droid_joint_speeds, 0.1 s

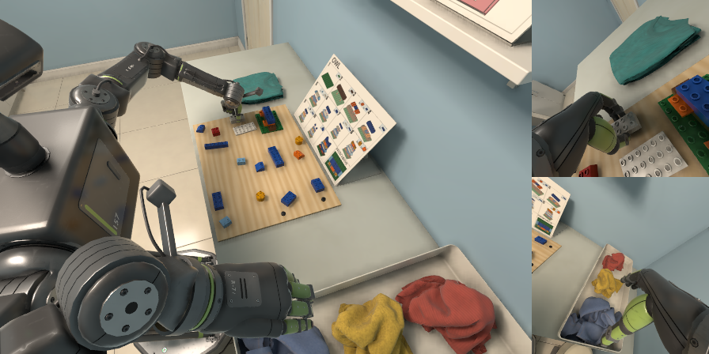R joints 3 125 27 128 -74 64 -128, 370 -261 414, 0 0 -100, 100 0 0, 96, tips 15 -12 123, 21 106 124, 4 106 125, -13 107 122, -28 104 102. L joints 57 76 -86 89 48 -80 124, 377 585 29, 1 -1 -100, 15 -99 1, 26, tips 15 -27 124, 23 -68 125, 6 -68 124, -10 -40 63, -21 -40 57. Torso joints 435. Base. Camera 377 -349 820, 7 59 -80, 99 -16 -3

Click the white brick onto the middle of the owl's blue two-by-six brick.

[0.00, 0.00, 0.00, 0.00, 0.00, 0.00, 0.00, 0.00, 0.000, 0.000, 0.000, 0.000, 0.000, 0.000, 0.000, 0.000, 0.000, 0.000, 0.000, 0.000, 0.000, 0.000, 0.000, 0.07, 0.13, 0.05, 0.18, -0.03, -0.01, -0.21, 0.89, 0.000, 0.000, 0.000, 0.000, 0.000, 0.000, 0.000, 0.000, 0.000, 0.000, 0.000, 0.000, 0.000, 0.000, 0.000, 0.000, 0.000, 0.000, 0.00]
